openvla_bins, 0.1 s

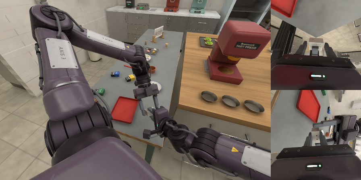R 74 108 550, -32 -20 93, -18 -95 -27, 24. L 73 100 554, 24 97 6, 94 -25 25, 62. Camera 556, 0 -73 -68

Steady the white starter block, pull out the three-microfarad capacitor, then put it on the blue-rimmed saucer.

128 128 128 128 128 128 0 128 129 128 128 128 128 64
